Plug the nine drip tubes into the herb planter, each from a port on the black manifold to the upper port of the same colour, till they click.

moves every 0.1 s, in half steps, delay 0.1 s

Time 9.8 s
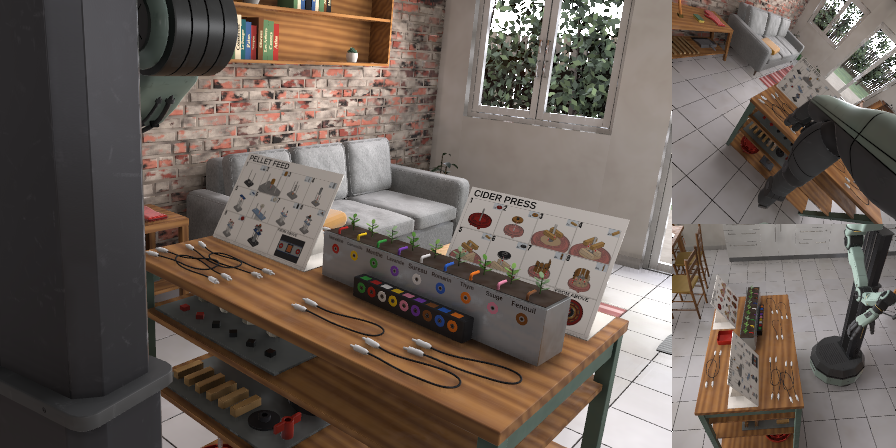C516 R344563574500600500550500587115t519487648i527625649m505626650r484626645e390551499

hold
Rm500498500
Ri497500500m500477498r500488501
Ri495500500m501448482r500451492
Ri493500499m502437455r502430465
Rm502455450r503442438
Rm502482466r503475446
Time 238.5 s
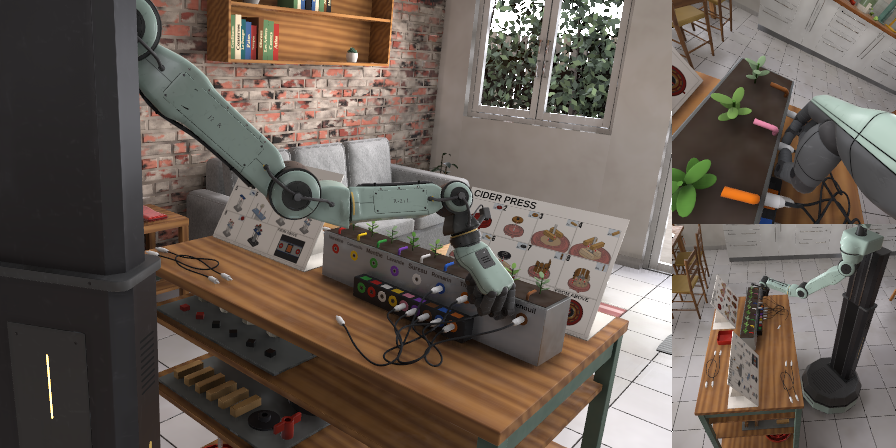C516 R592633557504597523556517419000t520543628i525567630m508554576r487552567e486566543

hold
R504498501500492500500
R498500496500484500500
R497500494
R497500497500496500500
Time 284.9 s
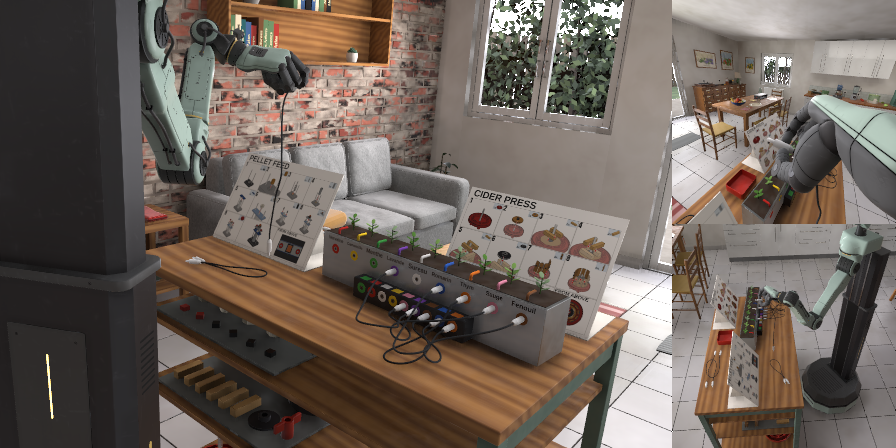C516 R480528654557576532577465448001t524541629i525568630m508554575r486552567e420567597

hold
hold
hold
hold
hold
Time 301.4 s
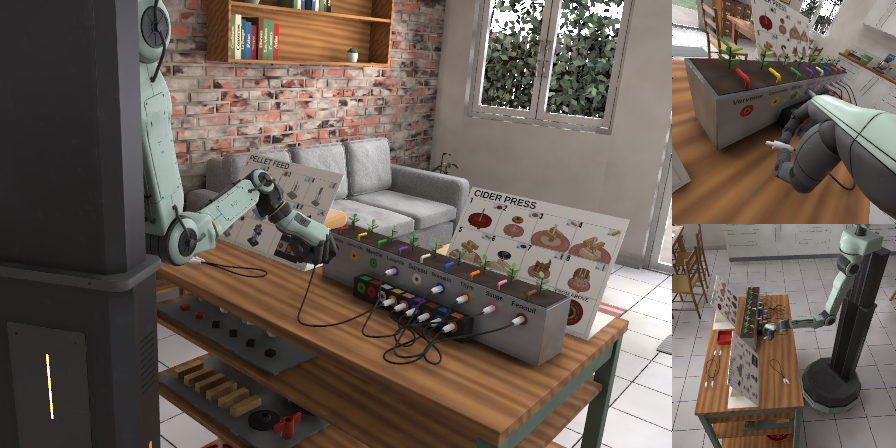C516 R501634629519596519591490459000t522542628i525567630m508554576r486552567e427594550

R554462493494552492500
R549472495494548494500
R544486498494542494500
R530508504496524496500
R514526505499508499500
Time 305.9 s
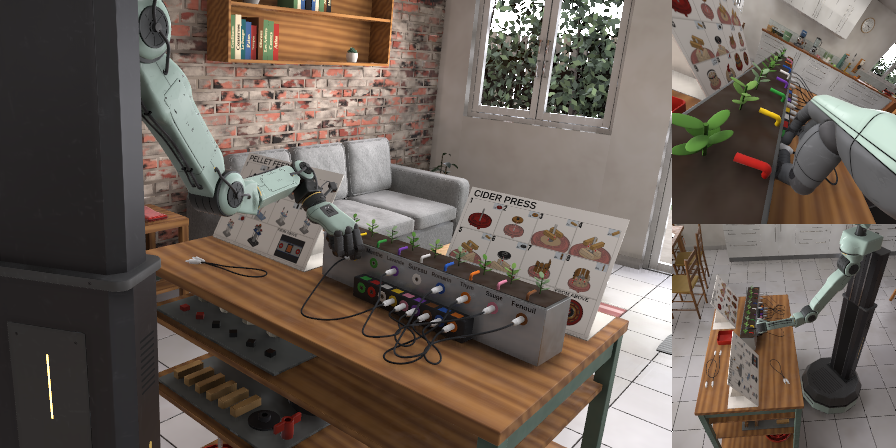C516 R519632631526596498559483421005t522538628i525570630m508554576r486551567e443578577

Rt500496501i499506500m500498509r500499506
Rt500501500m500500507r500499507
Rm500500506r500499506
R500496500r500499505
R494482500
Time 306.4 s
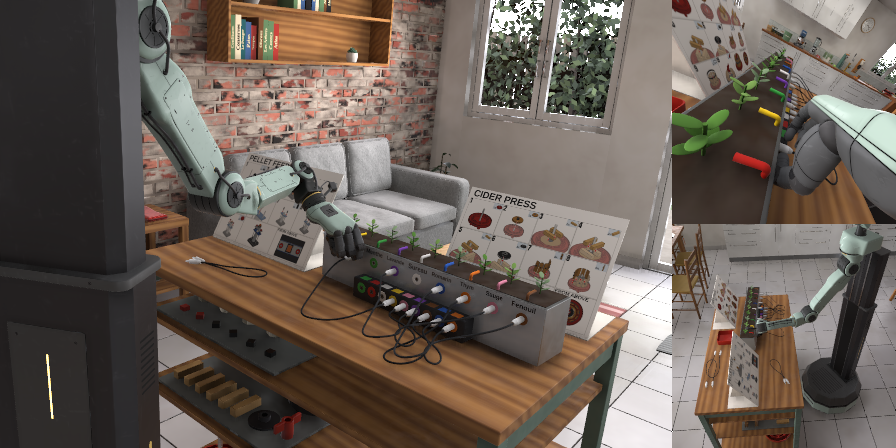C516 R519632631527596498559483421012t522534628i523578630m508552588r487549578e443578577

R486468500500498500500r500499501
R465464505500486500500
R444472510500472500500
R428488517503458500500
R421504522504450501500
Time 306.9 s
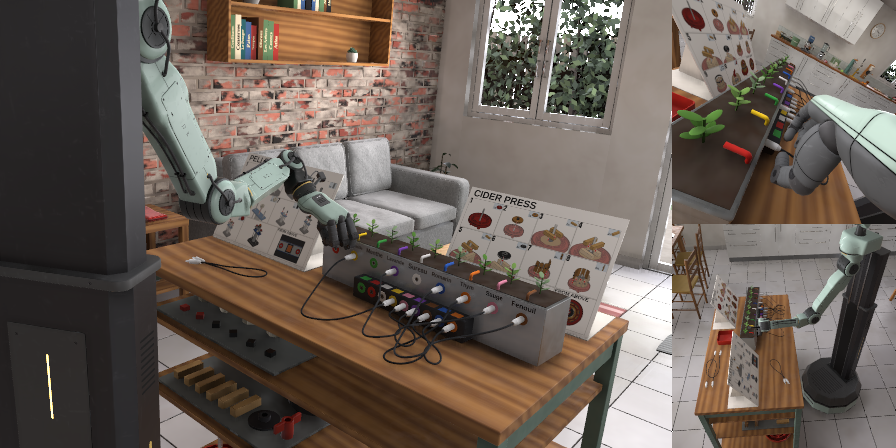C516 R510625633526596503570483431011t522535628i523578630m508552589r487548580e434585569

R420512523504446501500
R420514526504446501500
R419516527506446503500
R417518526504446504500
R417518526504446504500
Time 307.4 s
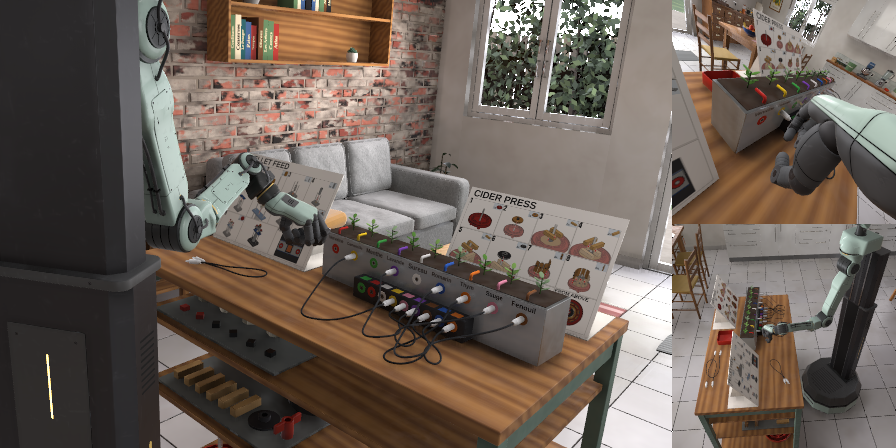C516 R487628640519596519595487473012t522535628i523578630m508552589r487548580e422594550

R419518527506446506500
R419520527504446507500
R419520527503446506500
R417520529503446506500
R419518530503446506500
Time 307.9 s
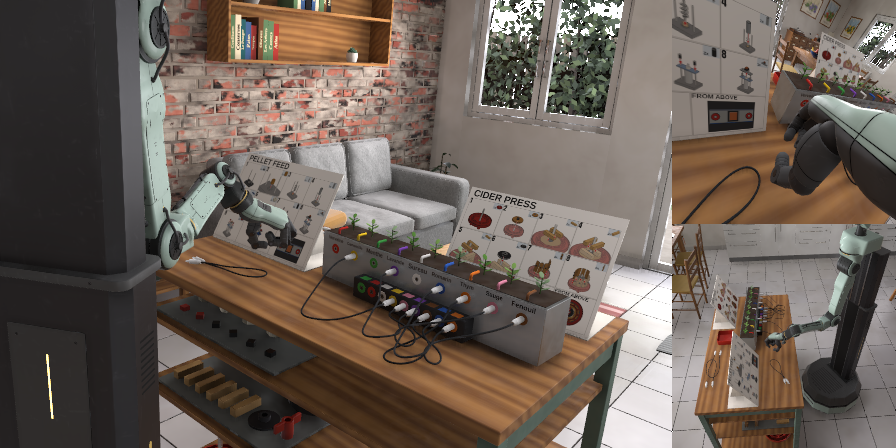C516 R463633648503596526597491524012t522535628i523578630m508552589r487548580e418597537

R419518530502446507500
R417520529500446508500
R417520529500446508500
R419518530500446508500
R419516530499446507500
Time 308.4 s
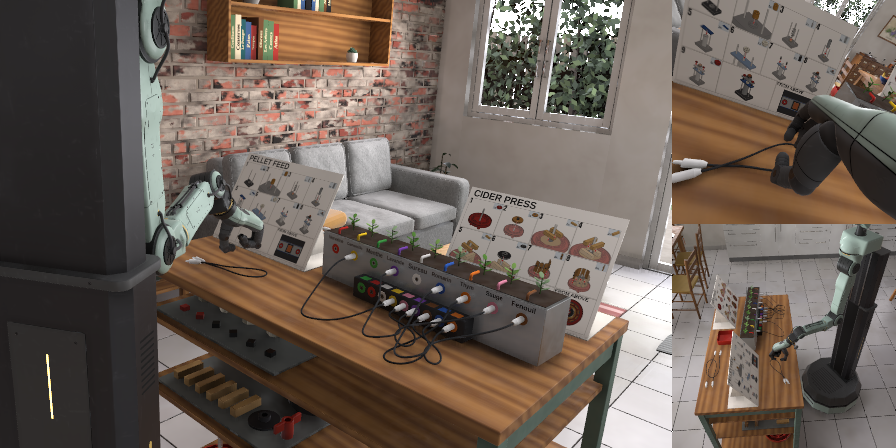C516 R439638655484596522573496569012t522535628i523578630m508552589r487548580e417597534

R423516529497450506500
R434514525499458504500
R448510520500466506500
R465506513500476506500
R478506509500484503500
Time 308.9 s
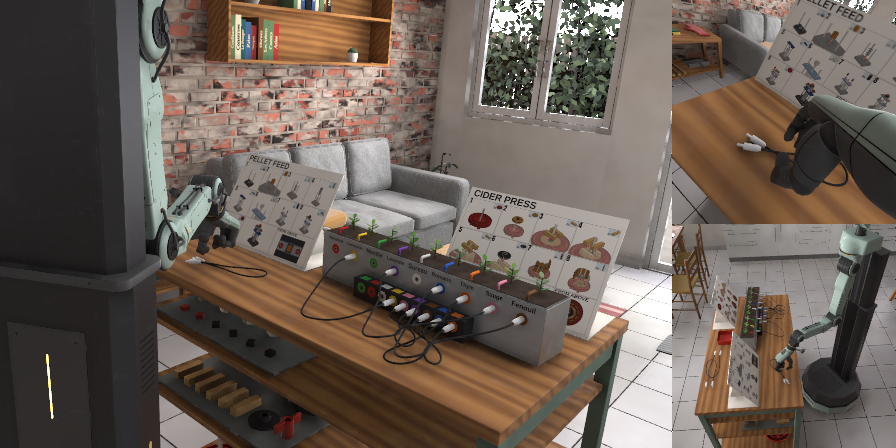C516 R421642661474596512540499592012t522535628i523578630m508552589r487548580e417596540

hold
R497500503
R499498501499500501500
R500500500
hold
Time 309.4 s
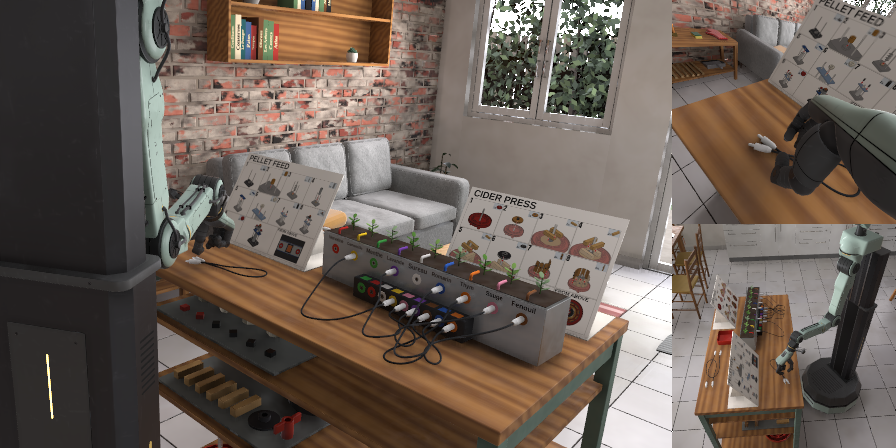C516 R419642662473596510535500594012t522535628i523578630m508552589r487548580e418596541

hold
hold
R485502505500498500500
R466506512500496500500
R448508520500494497500
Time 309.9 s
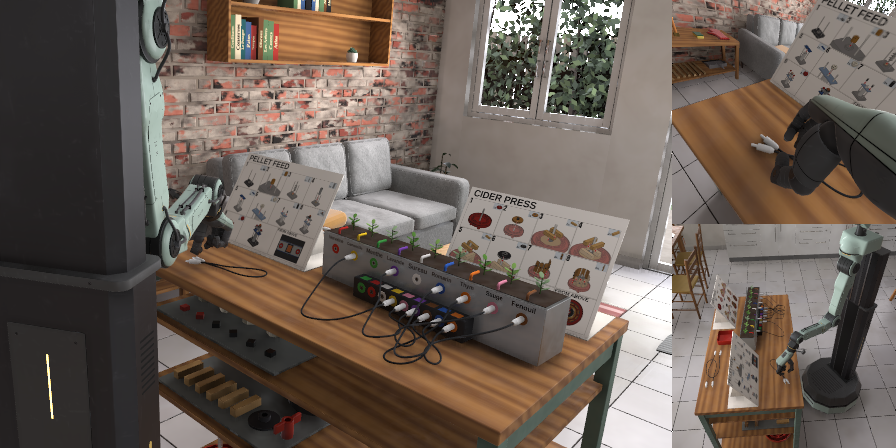C516 R415643663472596510534500594012t522535628i523578630m508552589r487548580e417596542

R438512521500492497500
R444524518
R461536515500496500500
R480540506
R497536500
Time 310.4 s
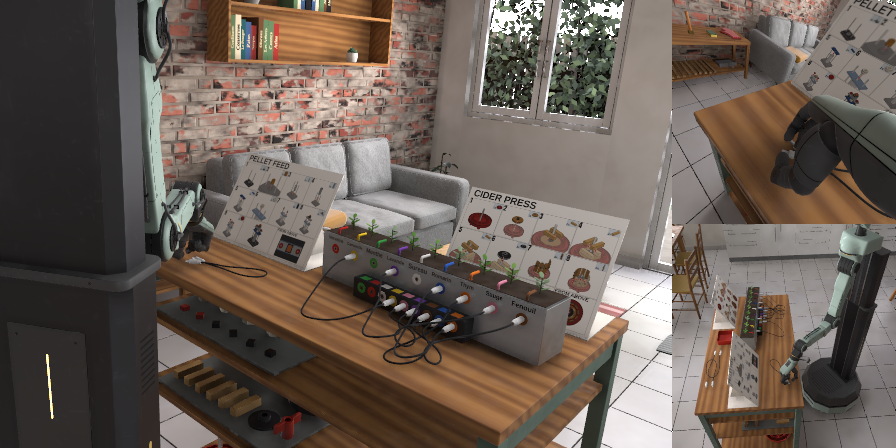C516 R403651667473596508529500596012t522535628i523578630m508552589r487548580e415595547

R511526497
R521514495
R527506495
R531504494
R530504495
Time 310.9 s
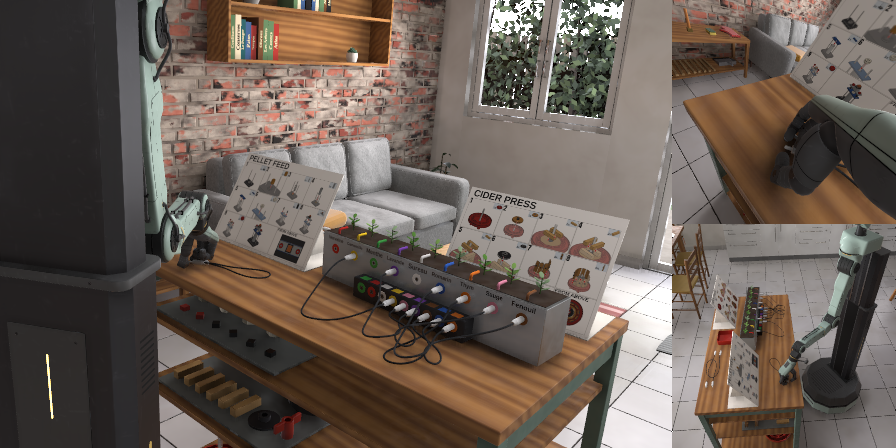C516 R408654666473596508529500596011t522535628i523578630m508552589r487548580e416595546

R527504495t500500501
R515502495
R507502498i500500501
R503504500t499499501
R501504499
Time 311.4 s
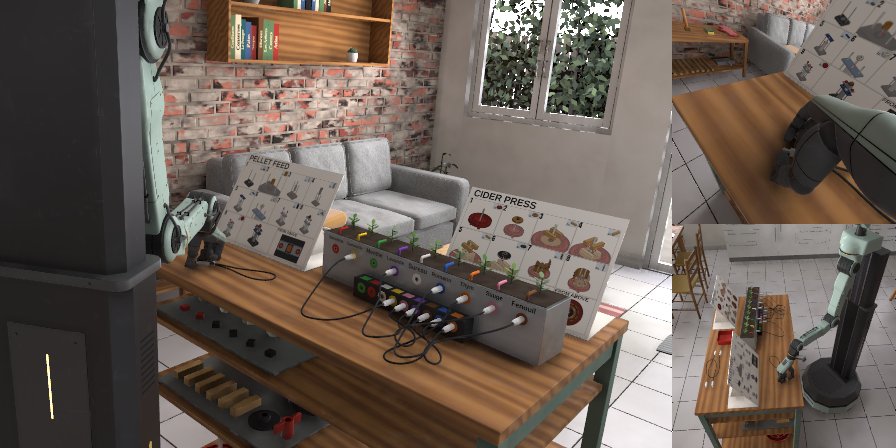C516 R412654666473596508529500596011t523535629i523578630m508552589r487548580e417595545

Rt499501500i500498500
Rt499504500i500495500
hold
Ri501495500
Ri501495500
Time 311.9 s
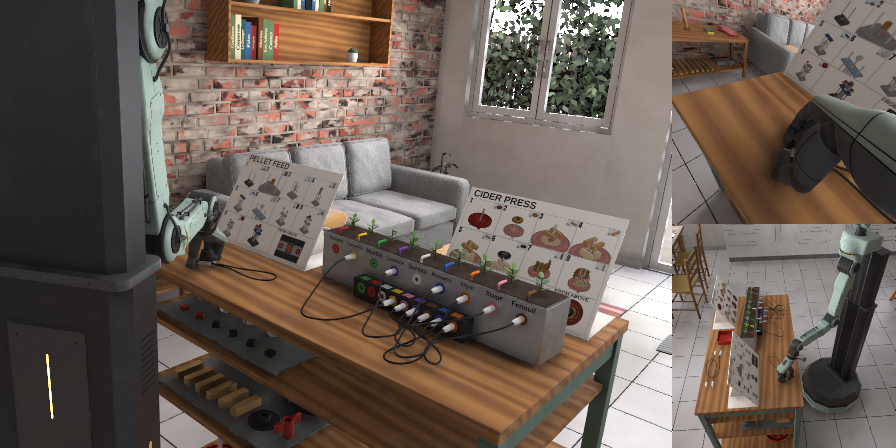C516 R412654666473596508529500596005t522539628i524573631m508552589r487548580e417595545

Rt500501500i501495500
R499504501t500502500i500495500
Rt500503500i500495500
Rt499503501i500495500
Rt500504501i501496500
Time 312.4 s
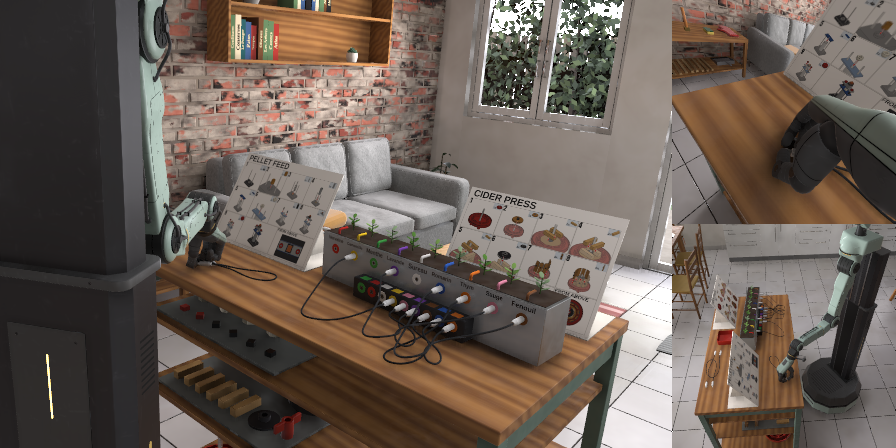C516 R412654666473596508529500596000t523542628i525565631m508552589r487548580e417595545

Rt500504501
Rt500504500
Rt500502499i500496498
Rt501508495i502489493m500500497r500501497
Rt502515491i503484489m500500496r500500496
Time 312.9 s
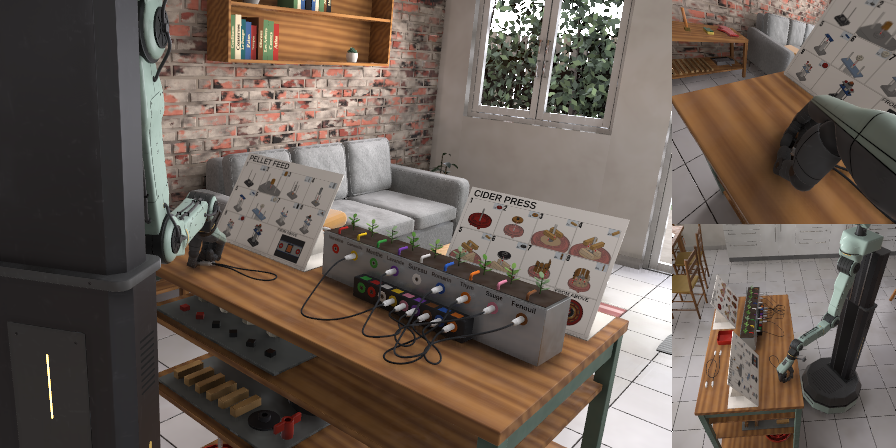C516 R412655666473596508529500596000t523546627i526561629m508552588r487548579e417595545

Rt502516491i503486490m500500496
Rt502518491i503486491m500500496r500500497
Rm500500496r500500497
Rm500500496r500500497
R500502500t502518490i503485490m500500496r500501497
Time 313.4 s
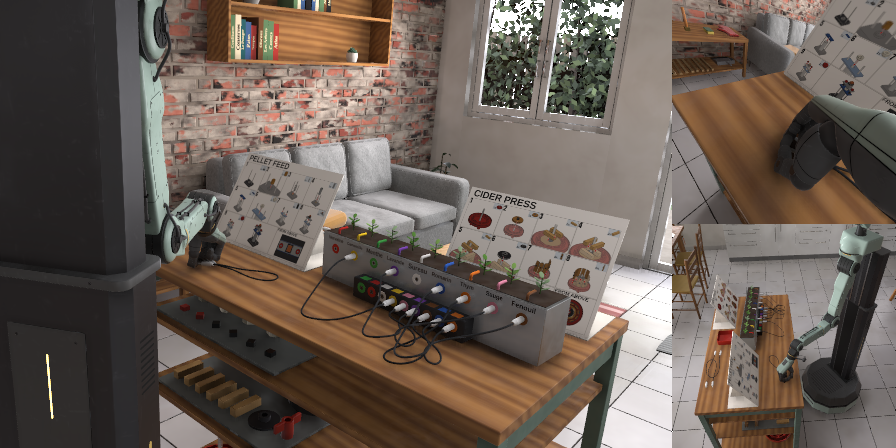C516 R412655666473596508529500596000t523547628i526560629m508552581r487548573e417595545

Rm500500496r500501497
Ri503485490r500500497
Rt502511493i502493494m500500501r500499501
Rt500497500i499507499m500500506r500499506
Rt500488502i498517501m500500511r500499507
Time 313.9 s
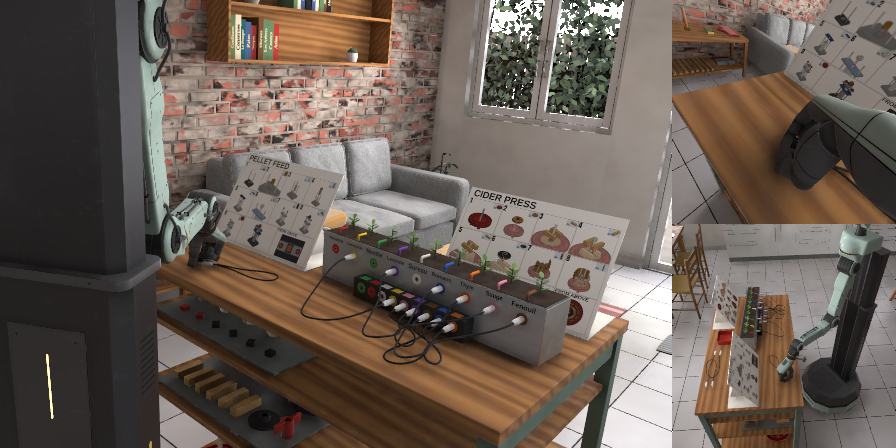C516 R412655666473596508529500596000t522548627i526562628m508552580r487548573e417596545

Rt500486503i498516502r500500507
Rt499487503m500501505
Rt499491501
hold
hold
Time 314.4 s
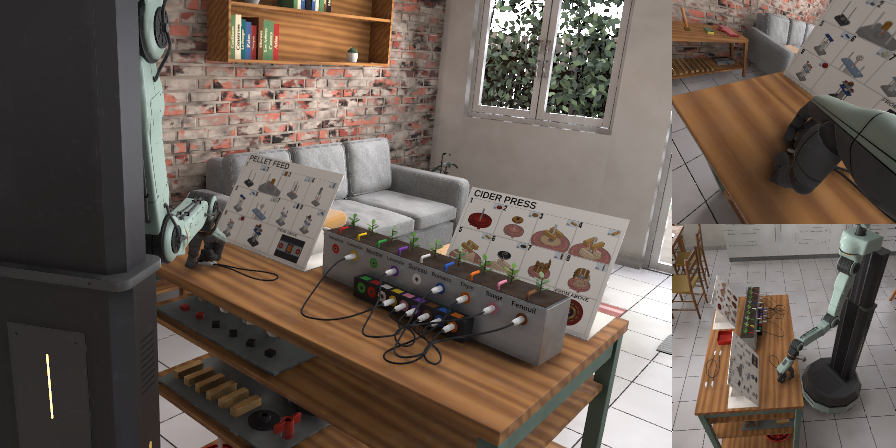C516 R412654666473596508529500596013t522533628i524578630m508553589r487548579e417595545

hold
Rt500499500i500499500
Rt500504499i500496498m500500498r500500498
R499500499t500507498i501492497m500500496r500500496
R499488499t500508498
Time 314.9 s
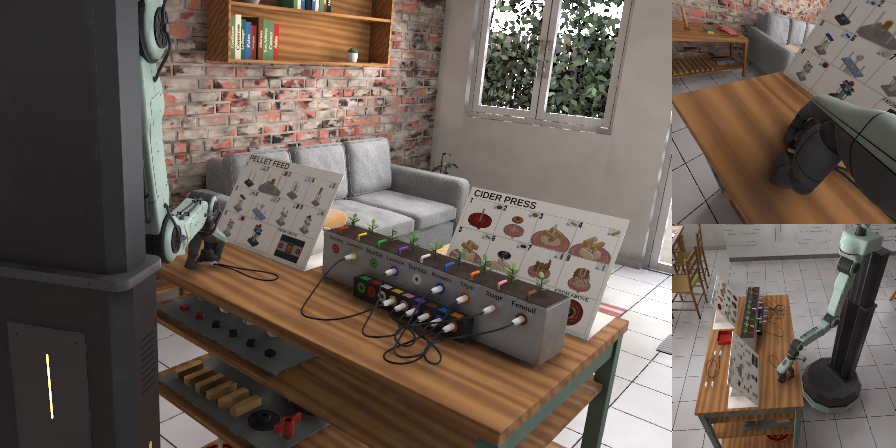C516 R412655666473596508529500596008t522536627i524574628m508553587r487548577e417596545

R503474500t500498502i499504502m500500502r500500502
R513462493i499507503m500500503
R522458485r500500503
R527462484m500500502
R527472487
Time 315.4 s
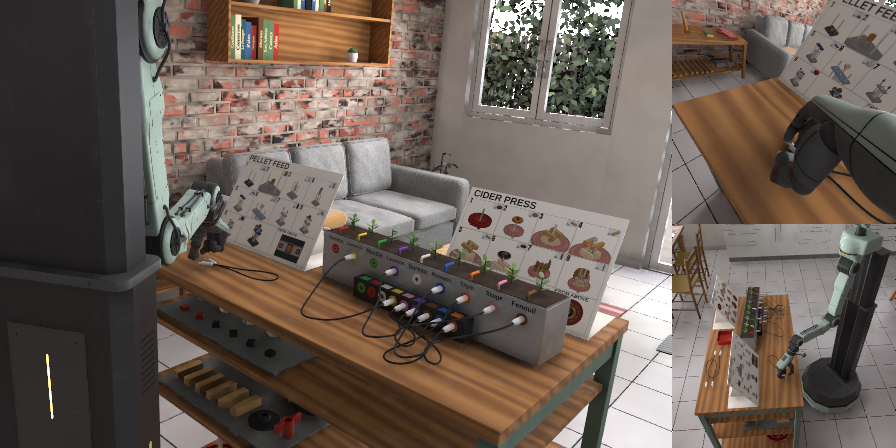C516 R416645663473596508530500596011t522535629i524578630m508552589r487548579e418596543

R520482488
R513488493
hold
hold
R500500500
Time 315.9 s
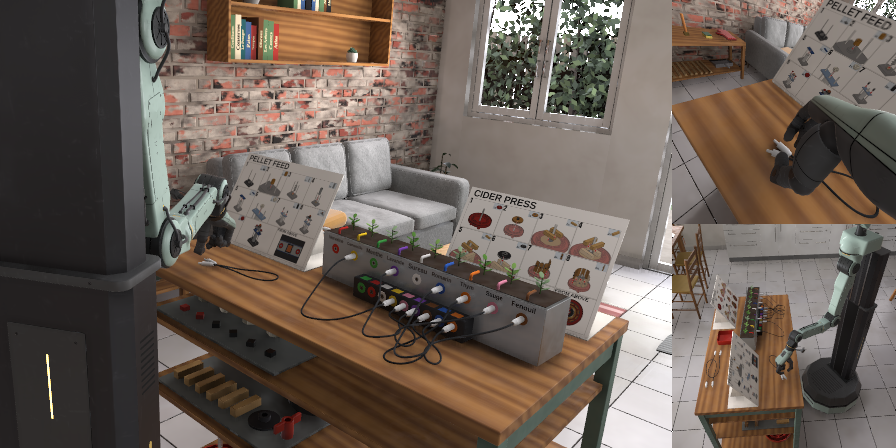C516 R420642661473596508529500596012t522535629i524578631m508552590r487548579e418596542

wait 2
R503504503500506500500
R506510506501514501500
R507514510502524504500
R510518513502530504500
R513520515503534503500
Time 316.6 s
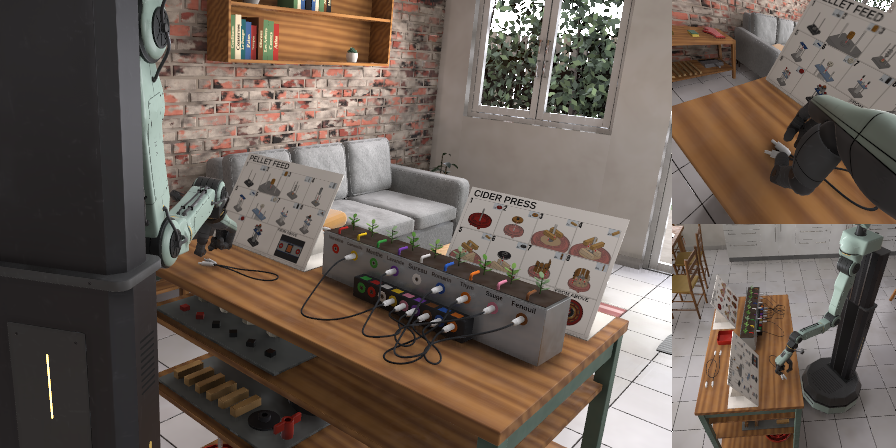C516 R421644663472595512542500591012t522535629i524578631m508552590r487548579e418596542

R512524514503536503500
R507530510503526503500
R506534506501514501500
R503532503501508499500
R501528499
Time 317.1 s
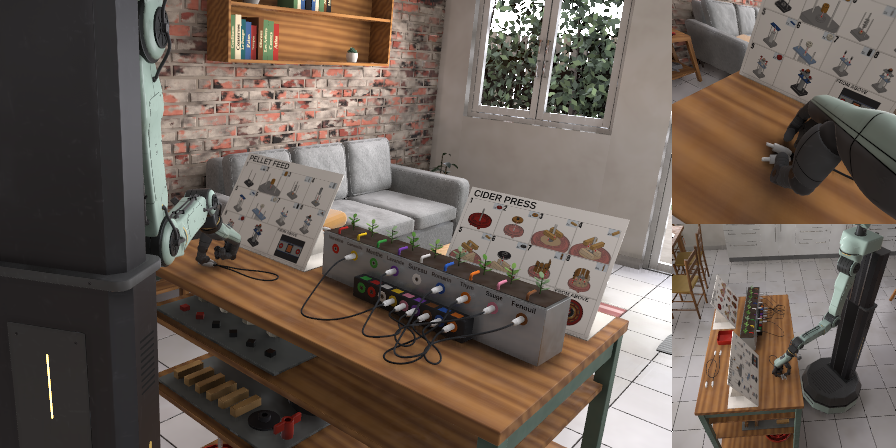C516 R423651667474594521562500578011t524536628i524578631m508552590r487548579e417596543

R500526494t498498502
Rt497496504
R503522497t496495505
Rt495494505
Rt495494506
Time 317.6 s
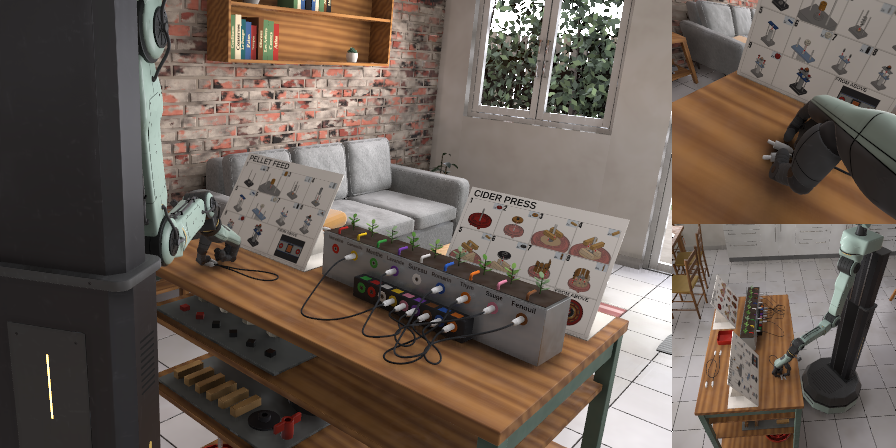C516 R423652667474594522563499578009t525538625i524578631m508552590r487548579e417596543

R501518496t494493506
R501506496t494493506
R503492491t493493506
R511478483
R519466474
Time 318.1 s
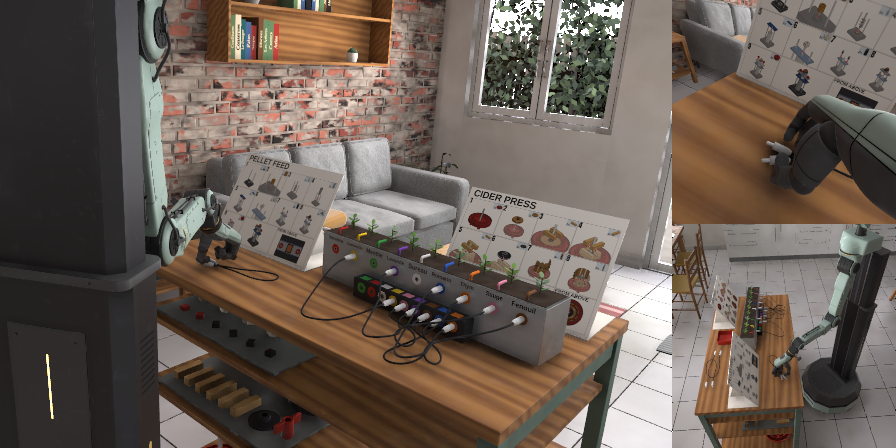C516 R424650666475594521563500578015t519531631i524578631m508552590r487548579e417596541

R521464473t503502498
R518474473t504504497
R514486480t504504497
R510492490
hold
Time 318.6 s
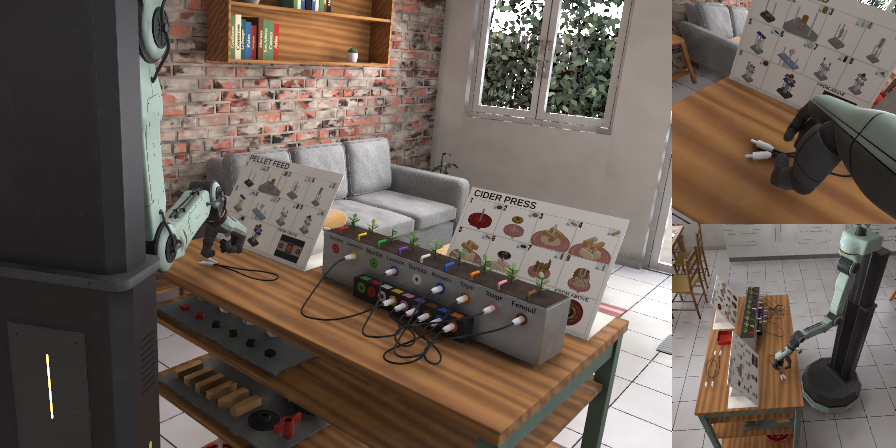C516 R429643659475594521563499578012t522534629i524578631m508552590r487548579e417597536

hold
R495506511497500506500
R488516524493500513500
R482524533492500517500
R482530536492502517500
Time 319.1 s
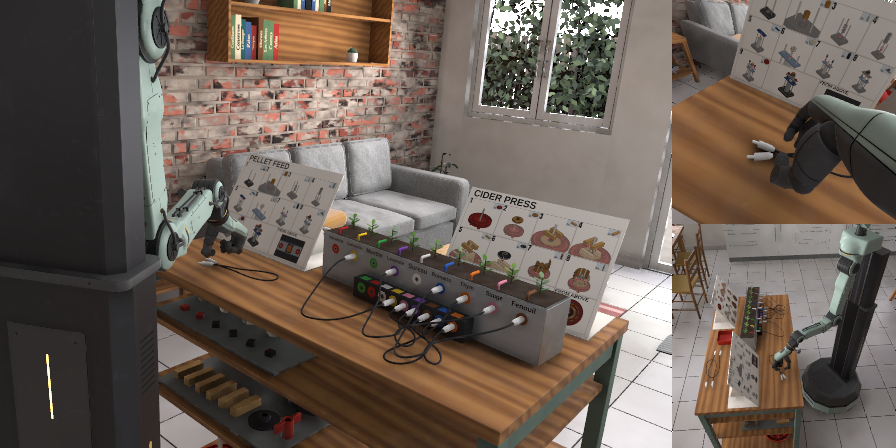C516 R427645663469593518563506578012t522534629i524578631m508552590r487548579e418596542

R491530530495502511500
R500526520497500506500
R507518515
R515512517
R517508519
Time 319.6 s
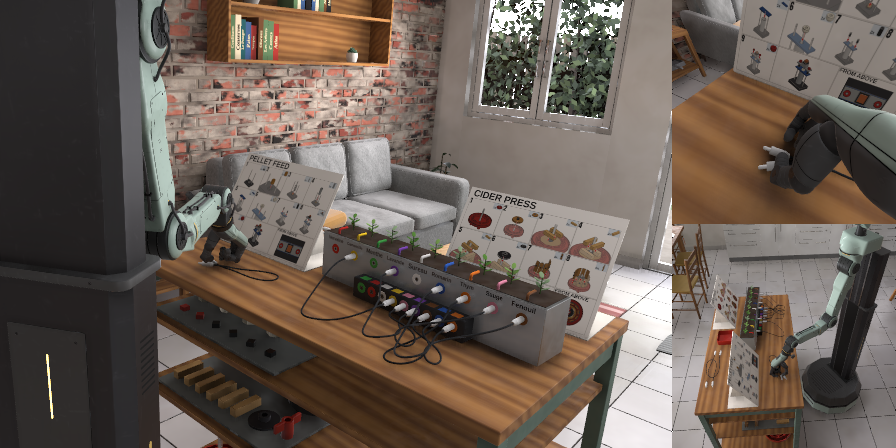C516 R426652669461591514562514577012t523534629i524578631m508552590r487548579e420594551

R516508521503500500500
R515510517506500497500
R510512510507500493500
R504510504506500494500
hold
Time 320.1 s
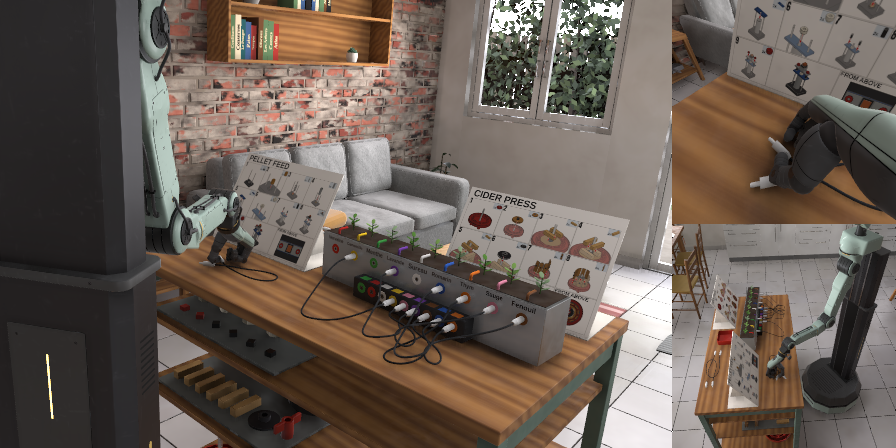C516 R430654674464591517562510578013t524534629i524578631m508552590r487548579e421593553

Rt498501500
hold
Rt498502499
Rt497502499
R499508499
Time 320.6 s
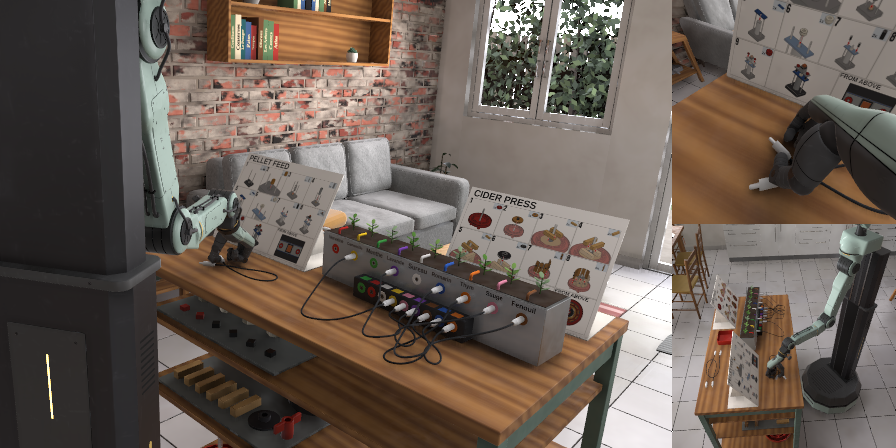C516 R430654674464591518562510578012t524534629i524578631m508552590r487548579e421593553

Rt497502500
hold
hold
R496508493503492497500
R488508486504482496500
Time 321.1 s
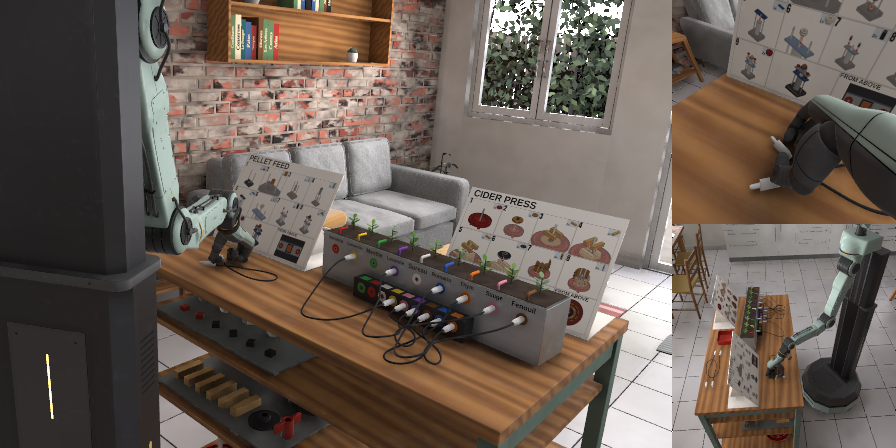C516 R430654674464592518562509578011t522535628i524578631m508552590r487548579e421593553

R485510481504476496500
R484512479504474496500
R483512478504474496500t497499501
R483514478504474496500t497498501
R483516478504472496500t497496502
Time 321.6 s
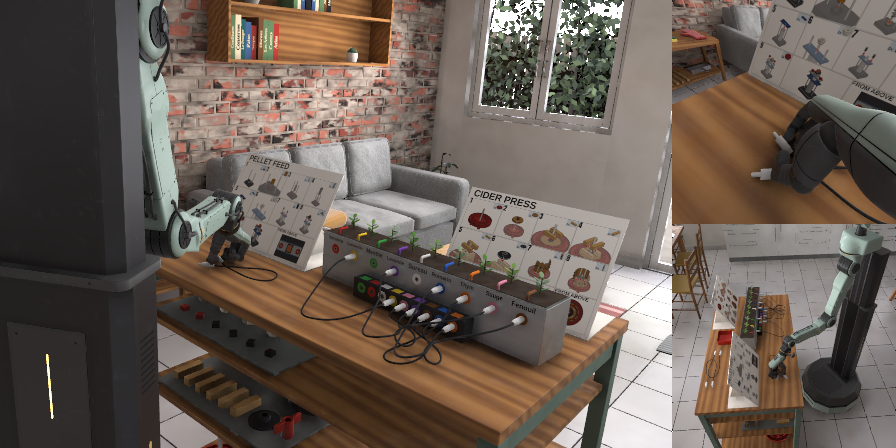C516 R427653670464592513543505590008t522538627i524578631m508552590r487548579e421594549

R481516476503472497500
R480518478504474498500t498493504
R480518478506474497500
R483520481503482497500t499491505
Rt500491506
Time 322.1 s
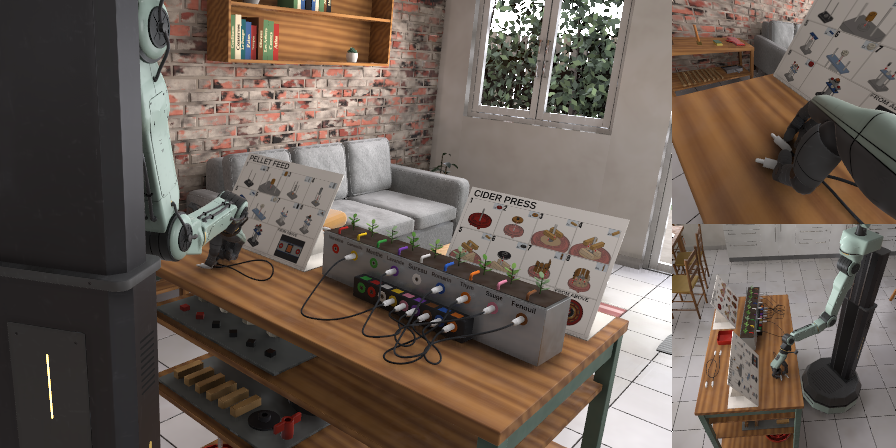C516 R423652665464593507520500598008t521539626i524578631m508552590r487548579e422595548

R489522492500498500500t500490506
hold
Rt501491505
R490524493t502493504i500499500
Rt502500502i500495500
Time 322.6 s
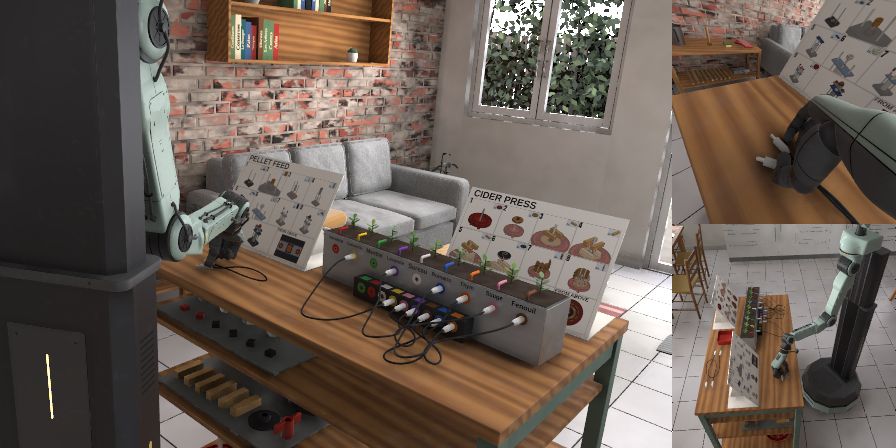C516 R423652665464593507518500598011t520536627i524578631m508552590r487548579e422595548

hold
Rt501501502i501495500
Rt501500503i501495500
Rt501500503i501495500
Rt500500504i500495500
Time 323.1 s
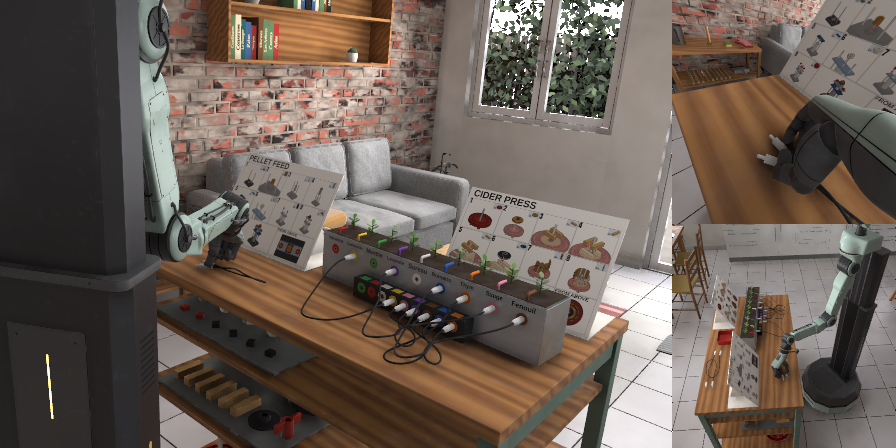C516 R423652665464593506518500598001t522541625i525570631m508552590r487548579e422595548

Rt500499504i499500500
Rt501500504i500501500
Rt501500504
Rt500500504
Rt500500504
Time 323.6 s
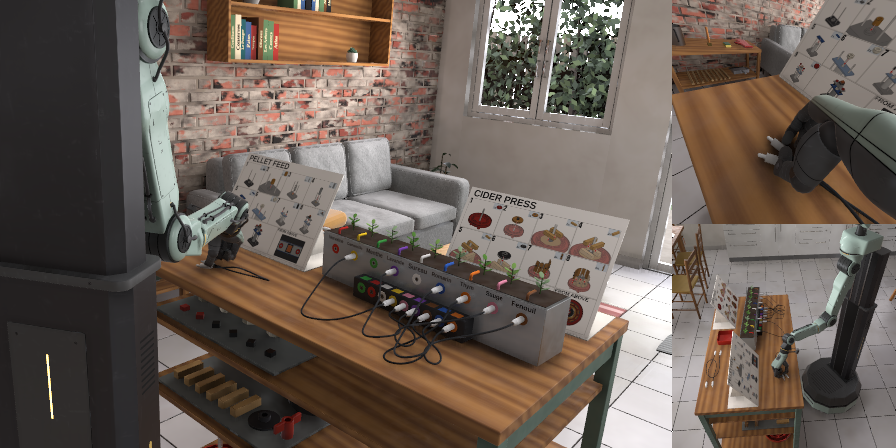C516 R423652665464593507518500598000t522545625i524571631m508552590r487548579e421595547

Rt500500504
hold
Rt500499504
hold
Rt500498504
